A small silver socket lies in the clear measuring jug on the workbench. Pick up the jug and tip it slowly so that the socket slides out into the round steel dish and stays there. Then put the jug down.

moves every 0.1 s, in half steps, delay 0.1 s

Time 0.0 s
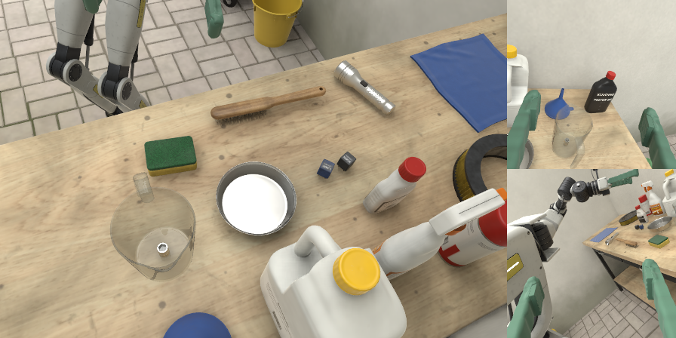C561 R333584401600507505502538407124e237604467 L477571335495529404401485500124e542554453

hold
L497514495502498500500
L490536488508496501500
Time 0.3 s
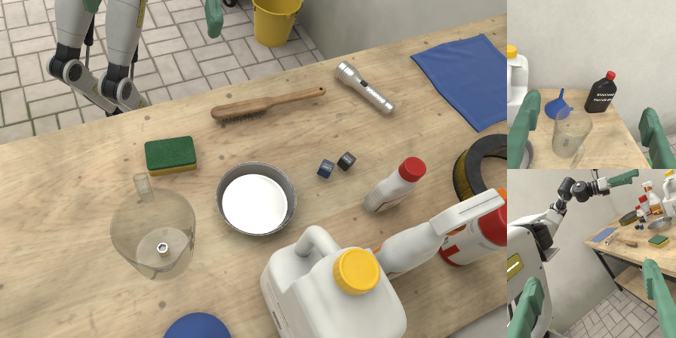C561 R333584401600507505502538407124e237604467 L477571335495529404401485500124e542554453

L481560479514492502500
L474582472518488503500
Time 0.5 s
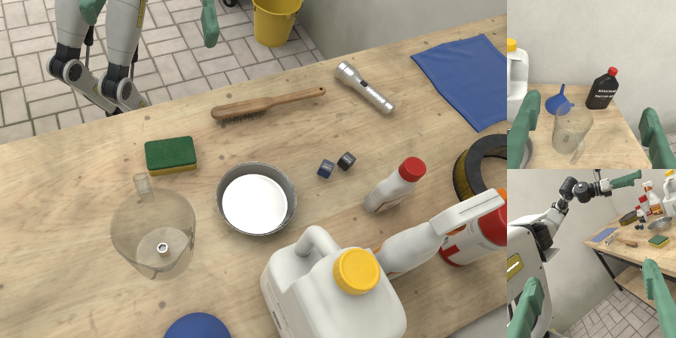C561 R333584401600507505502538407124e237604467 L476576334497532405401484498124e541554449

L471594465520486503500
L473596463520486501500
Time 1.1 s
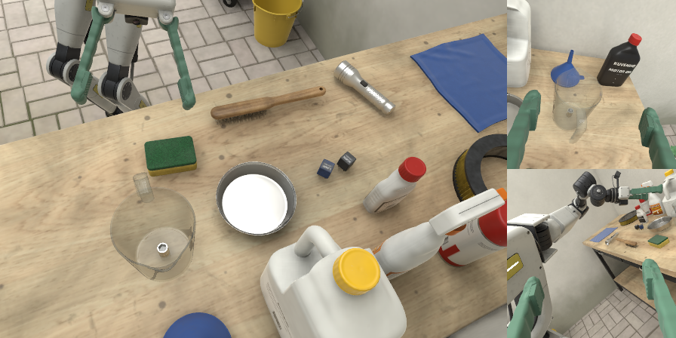C561 R333584401600507505502538407124e237604467 L469599326505548413403483485124e532568418

L495520493506496501500e487492478
L495518491e490490484
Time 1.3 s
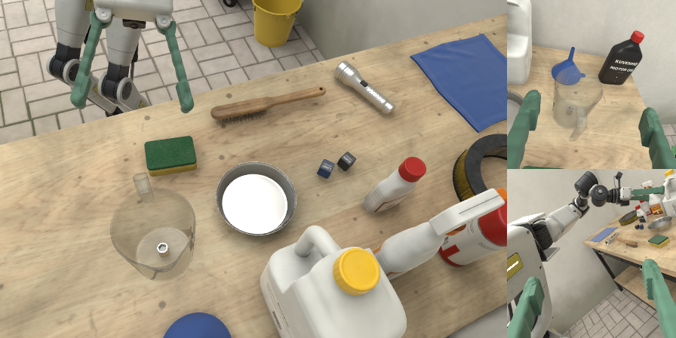C561 R333584402600507505502537407124e237604467 L468601325506550413403483484124e531568416

L495522493506498499500e490494484
L495518495e490492484
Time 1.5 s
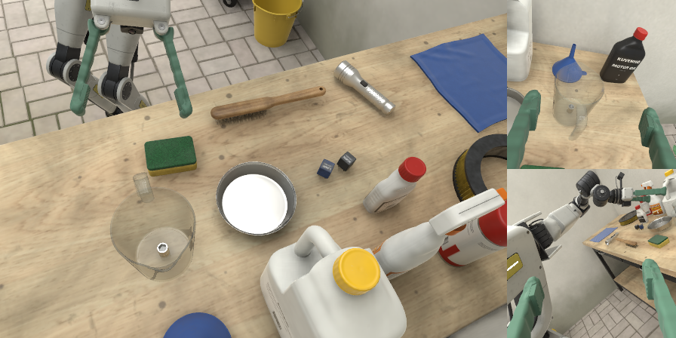C561 R333584401600507505502538407124e237604467 L468603324507551414403483482124e530567414

L495520495506498501500e490492486
L497518493504498501500e492494489
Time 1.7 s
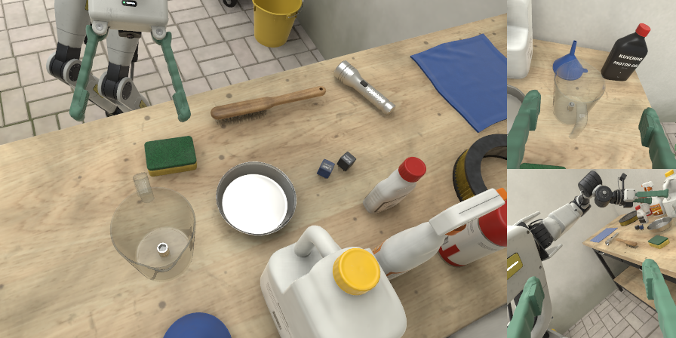C561 R333584401600507505502538407124e237603467 L467605324507553415403484482124e529566412

L495520491506496501500e489490482
L494532489510494500500e478484470
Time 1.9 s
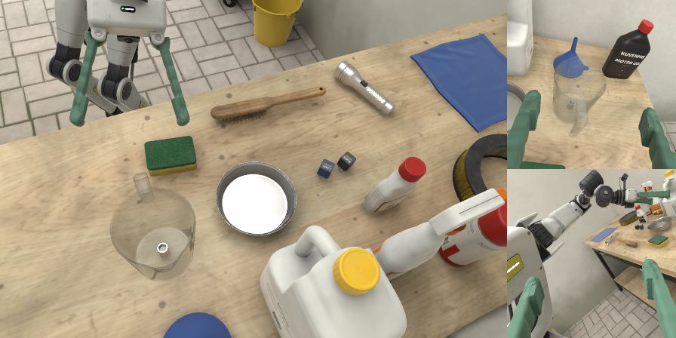C561 R333584401600507505502538407124e237604467 L467607323508554416403484480124e528566411

L492540487512494498500e473476465
L492544487512494498500e473480467
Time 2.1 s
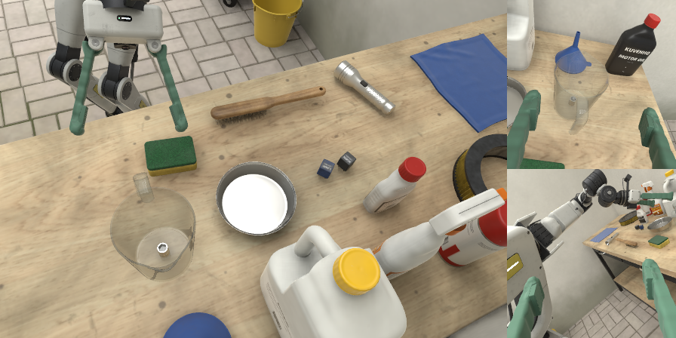C561 R333584401600507505502537407124e237604467 L466610322510558419404485477124e526564408

L494540489512494498500e473482465
L495538491514492498500e467472462
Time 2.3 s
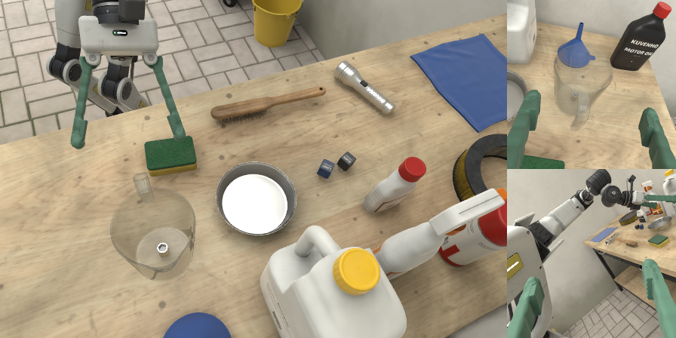C561 R333584401600507505502538407124e237604467 L465615320512561422404487475124e523562405

L497536493517490497500e460456461
L501536494517490495500e457454463
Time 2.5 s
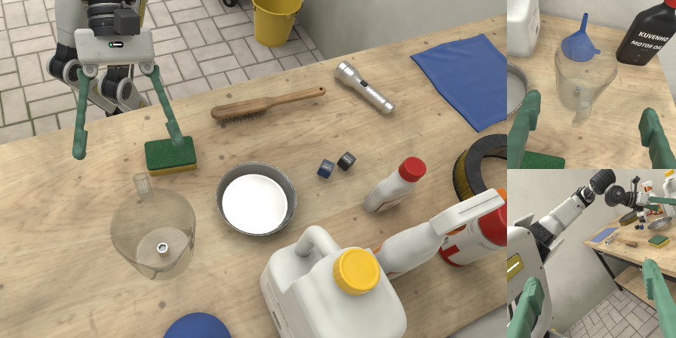C561 R333584401600507505502537407124e237604467 L465619319515565426405489471124e520559401

L503532496517490493500e455456465
L504524501518490491500e456454469
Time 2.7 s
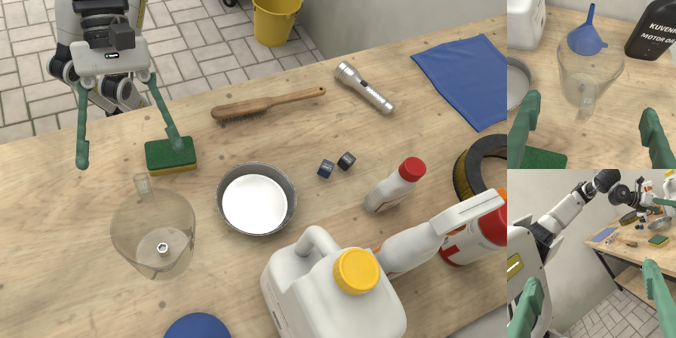C561 R333584401600507505502538407124e237604467 L465623319520569431406493467124e516554397

L505512505513492492500e461460476
Le480478489
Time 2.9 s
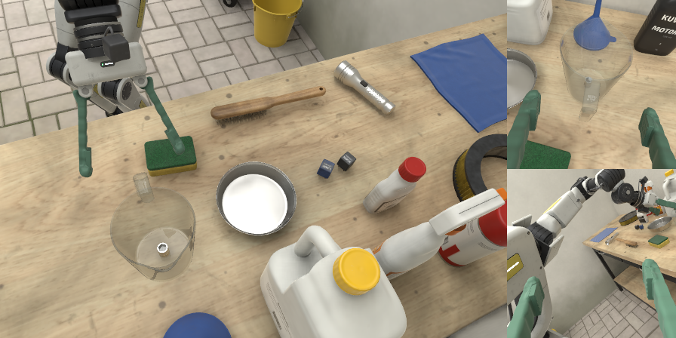C561 R333584401600507505502538407124e237604467 L466625319524573436407498463124e511549394

hold
L502500500
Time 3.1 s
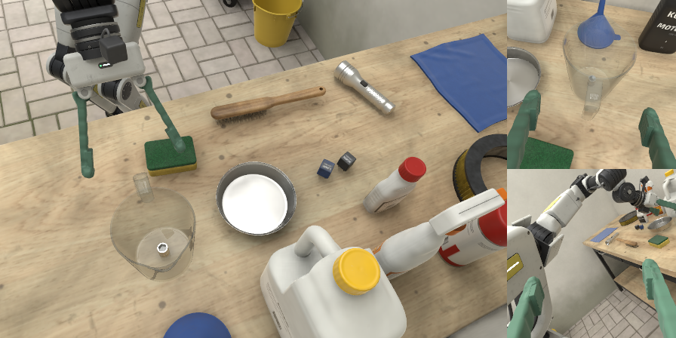C561 R333584401600507505502538407124e237604467 L466626319526573437407500462124e509547392

hold
L501508494
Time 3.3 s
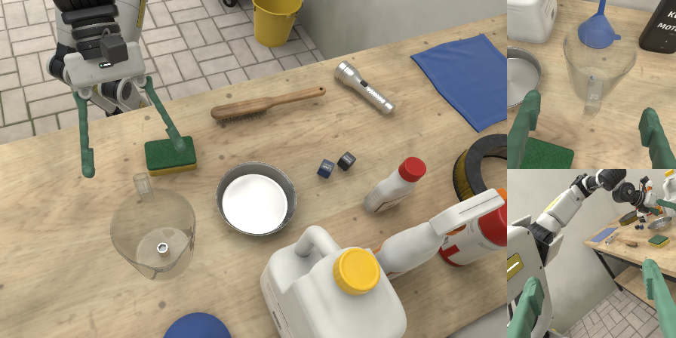C561 R333584401600507505502538407124e237604467 L466626319525573437407500462124e509547392

L504526485
L511544469
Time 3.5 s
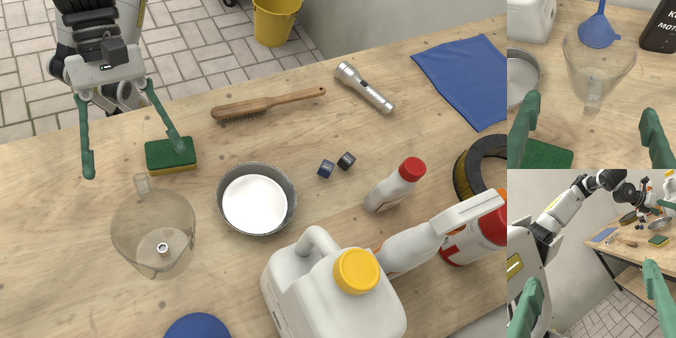C561 R333584401600507505502538407124e237604467 L466627318525573437407500462124e509547392

L519562454
L523568445
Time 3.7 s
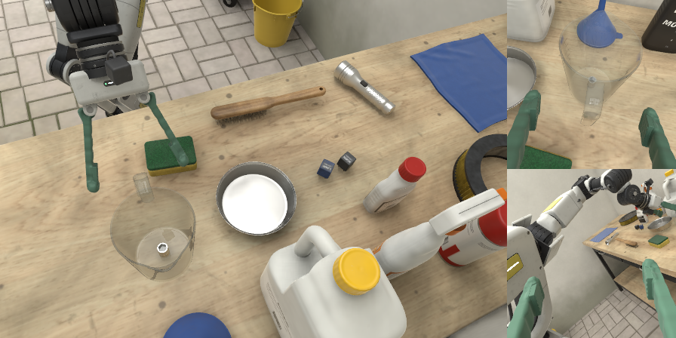C561 R333584401600507505502538407124e237604467 L467632314526573437407500462124e508549391

L524566441
L523556445e501534494
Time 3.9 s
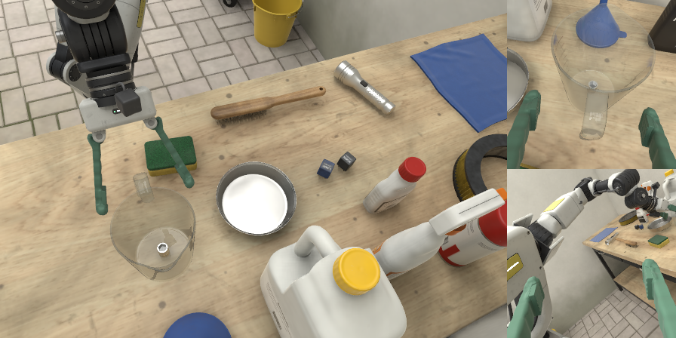C561 R333584401600507505502538407124e237604467 L470640308526574438408500462124e508553390

L520548451e501534494
L516538460e499522494
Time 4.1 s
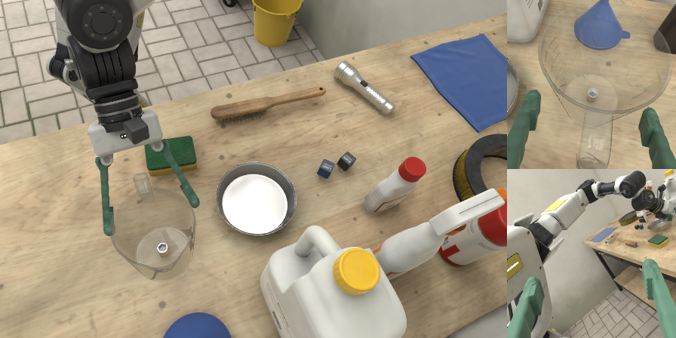C561 R333584401600507505502538407124e237604467 L473645302526574438408501462124e507556389

L511526471e499514496
L507516483
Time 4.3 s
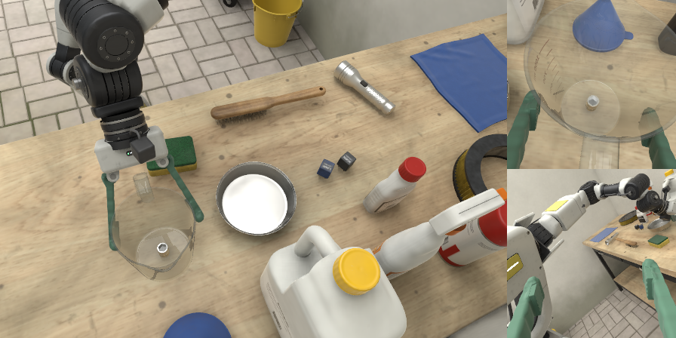C561 R333584401600507505502538407124e237604467 L474649298526574437408500462124e507559388

hold
hold
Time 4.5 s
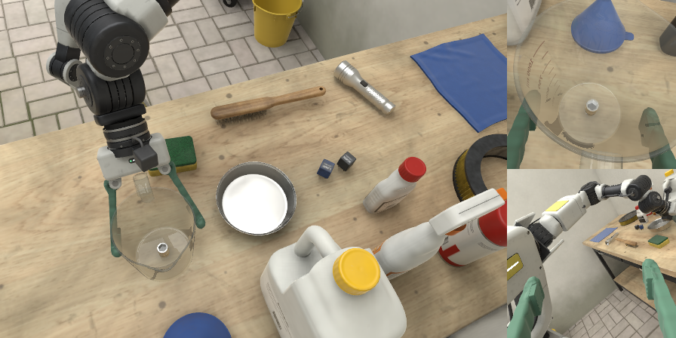C561 R333584401600507505502538407124e237604467 L475651297526573437407500462124e507560388

hold
L500500500500500500460
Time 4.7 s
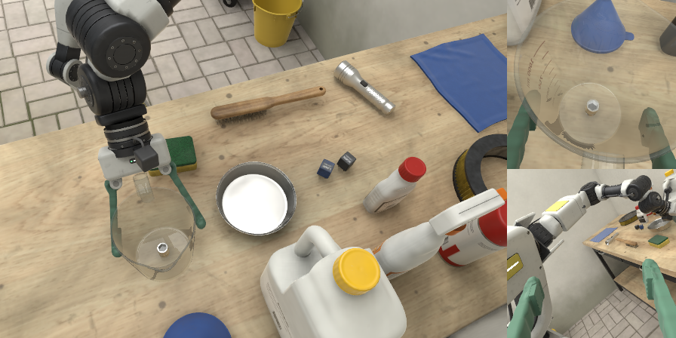C561 R333584401600507505502538407124e237604467 L475651297526573437407500462124e507560388

L500500500500500500460
L498500500500500500460
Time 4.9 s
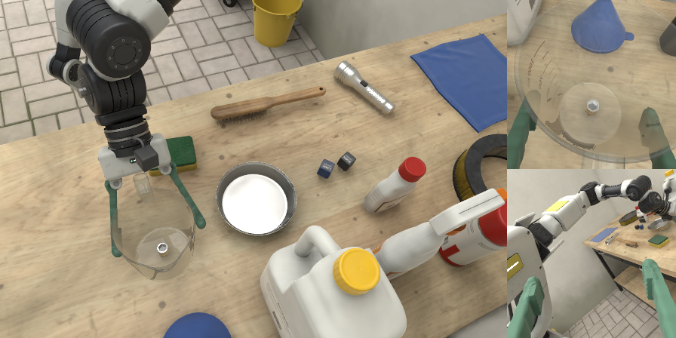C561 R333584401600507505502538407124e237604467 L475651297526573437407500462124e507560388

hold
L500500500500500500460
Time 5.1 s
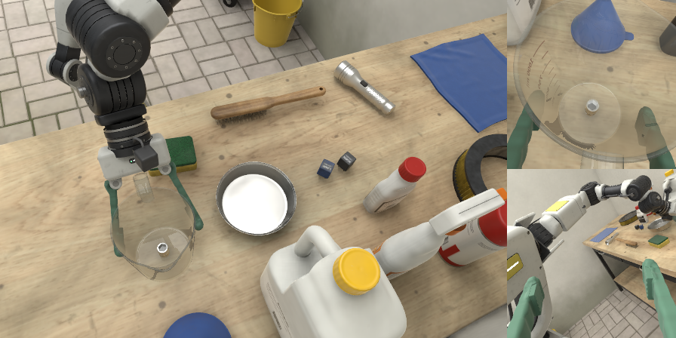C561 R333584401600507505502538407124e237604467 L475651297525573437407500462109e507560388

L502500500500500500490
L502500500500500500490
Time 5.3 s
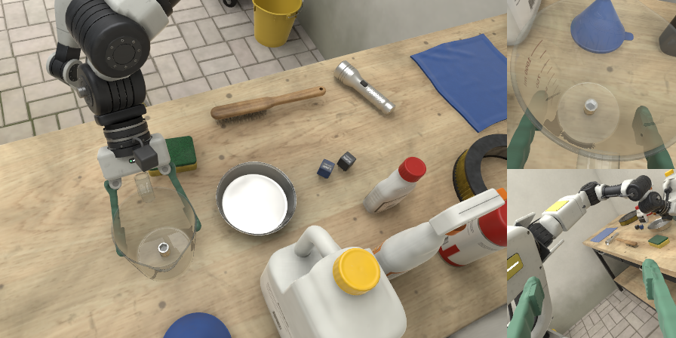C561 R333584401600507505502538407124e237604467 L475651297525573437407500462108e507560388

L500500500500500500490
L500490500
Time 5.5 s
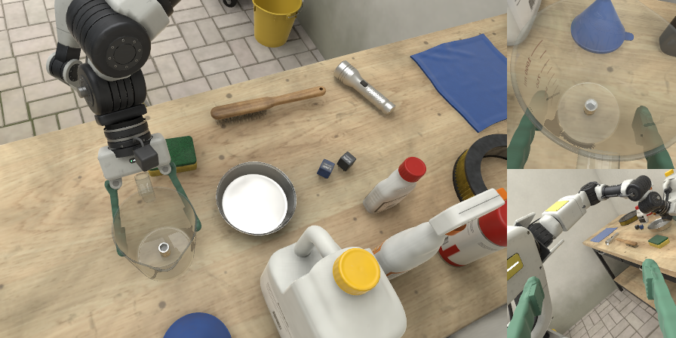C561 R333584401600507505502538407124e237604467 L475651297525573437407500462107e507560388

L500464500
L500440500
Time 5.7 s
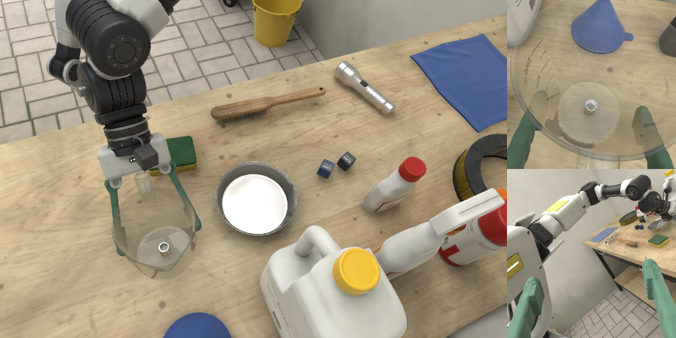C561 R333584401600507505502538407124e237604467 L475649297525573437407500462107e507560388

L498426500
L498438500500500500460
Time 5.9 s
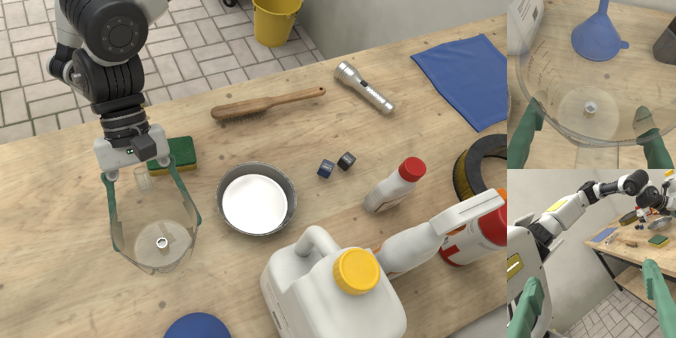C561 R333584401600507505502538407124e237604467 L475642297525573437407499463109e508558389

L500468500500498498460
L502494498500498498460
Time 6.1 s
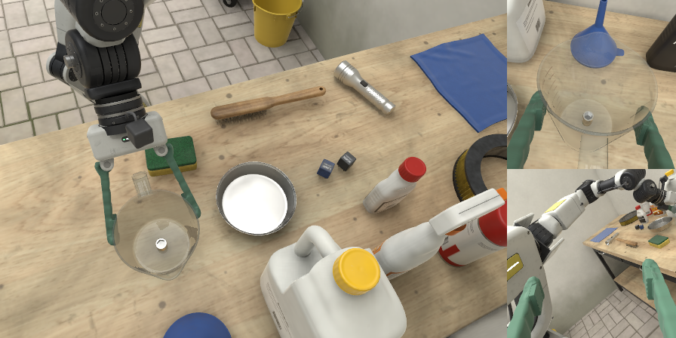C561 R333584401600507505502538407124e237604467 L475636297525573437407499463110e509556390

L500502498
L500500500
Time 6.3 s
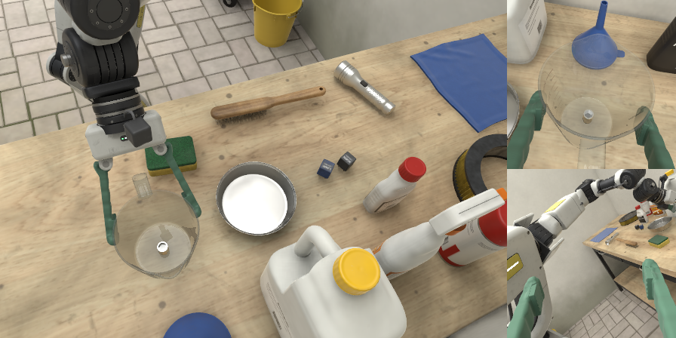C561 R333584401600507505502538407124e237604467 L475636297526573437407500462111e508556390

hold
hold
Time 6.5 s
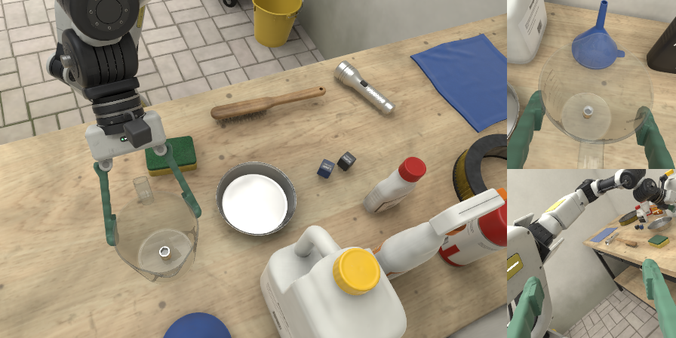C561 R333584401600507505502538407124e237604467 L475636297526573437407500462112e508556390

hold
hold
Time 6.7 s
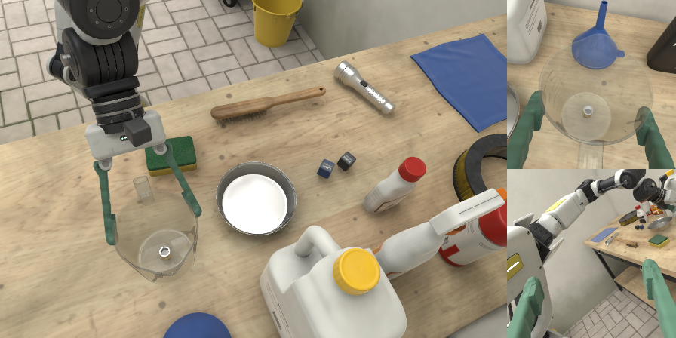C561 R333584401600507505502538407124e237604467 L475636297526573437407500462112e508556390

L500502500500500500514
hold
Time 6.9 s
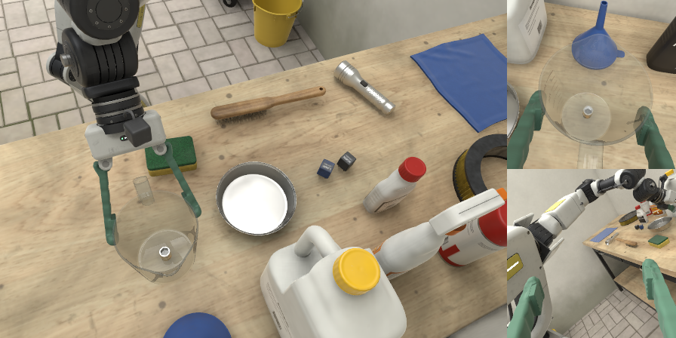C561 R333584401600507505502538407124e237604467 L475636297526573437407500462111e508556390

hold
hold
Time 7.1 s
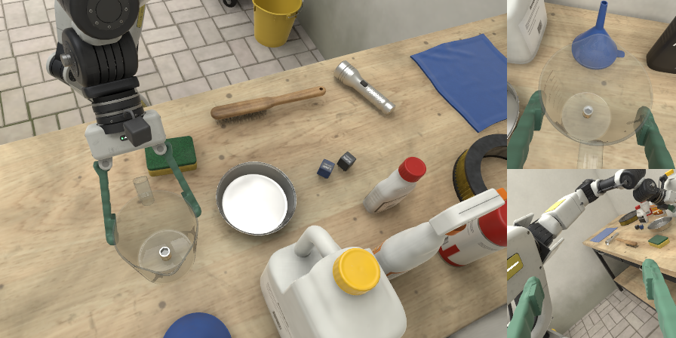C561 R333584401600507505502538407124e237604467 L475636297526573437407500462115e508556390

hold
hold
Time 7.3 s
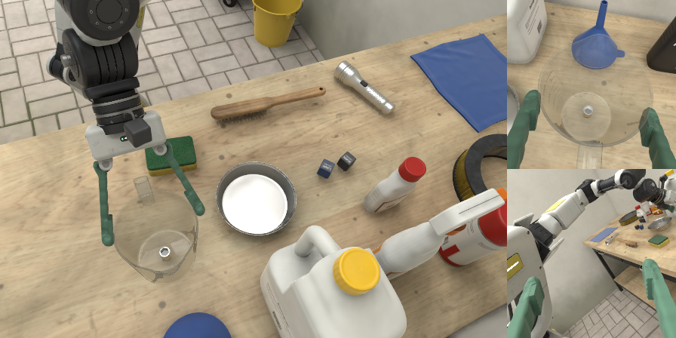C561 R333584401600507505502538407124e237604467 L475636297526573437407500462124e508556390

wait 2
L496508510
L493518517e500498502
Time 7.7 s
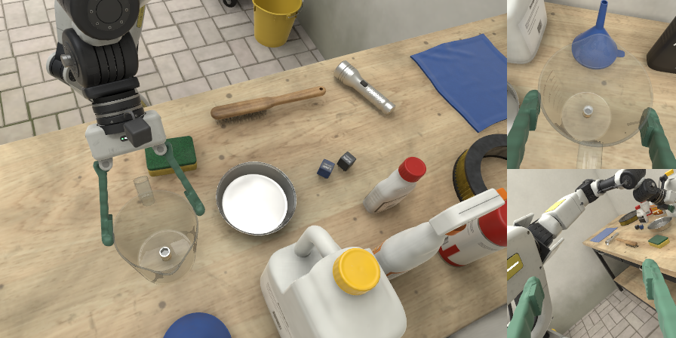C561 R333584401600507505502538407124e237604467 L475636297526573437407500462124e508556390

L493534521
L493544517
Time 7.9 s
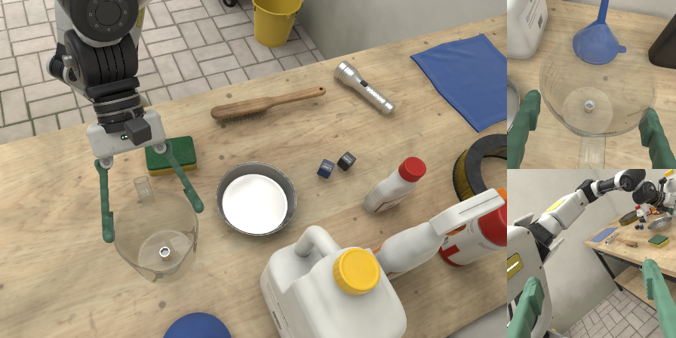C561 R333584401600507505502538407124e237604467 L474639299526573437407500462124e508556390

L504552501
L511546480
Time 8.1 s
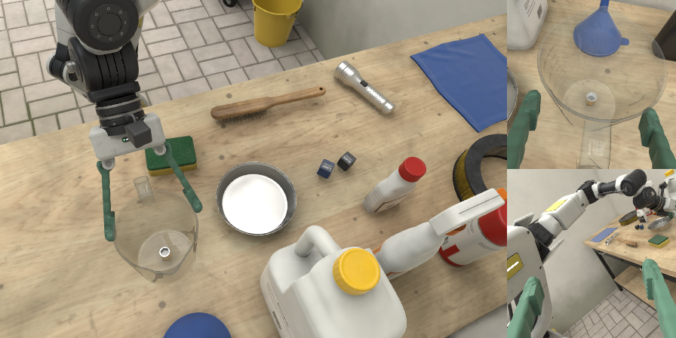C561 R333584401600507505502538407124e237604467 L473644301526573437408500462124e508557389

L513536472
L510522475
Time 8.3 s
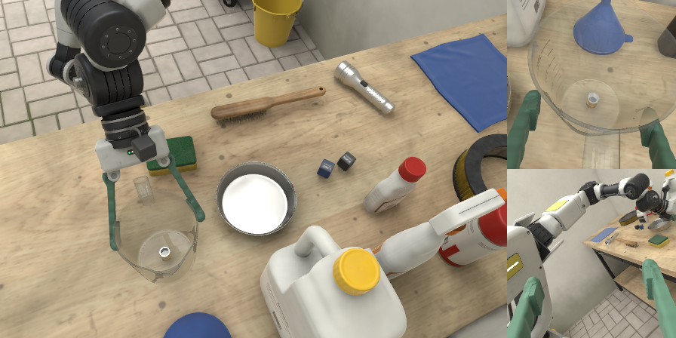C561 R333584401600507505502538407124e237604467 L475649298526573437408500462124e507559389

L504508486
hold
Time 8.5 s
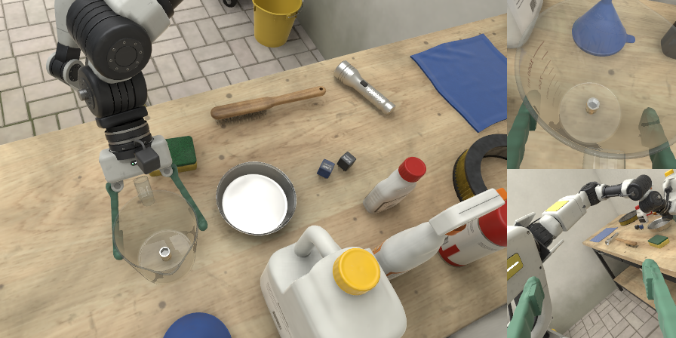C561 R333584401600507505502538407124e237604467 L476651296526573437408500462124e507561388

L500500500
L500500500500500500460
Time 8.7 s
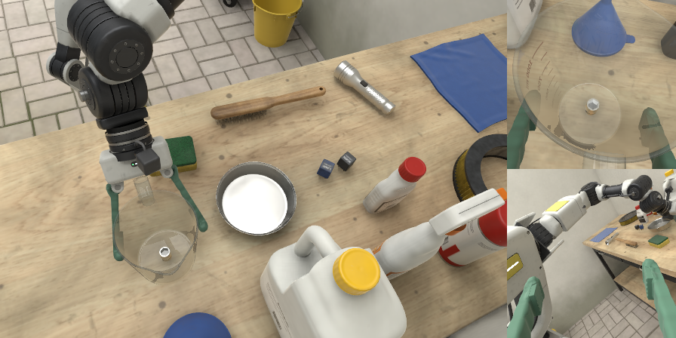C561 R333584401600507505502538407124e237604467 L476651296526573437408500462124e507561388

L500500500500500500460
L500500500500500500460
